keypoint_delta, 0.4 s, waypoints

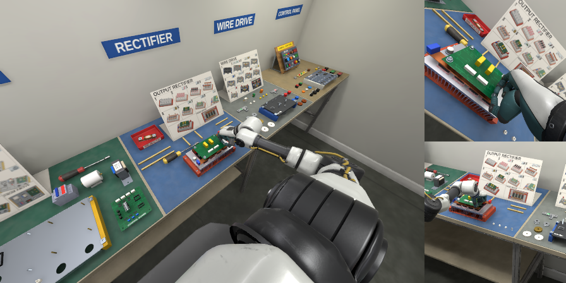R 63 618 538, -6 100 6, -73 -8 67, 0, tips 18 35 106, 18 57 109, 7 43 65, -10 40 58, -21 40 53. Base. Head -40 48. Camera 699, 0 74 67, 100 0 0

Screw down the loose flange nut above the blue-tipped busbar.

R497500495498500504522500508t501512493i503487492m500501498r500501499l500500499 B500500500
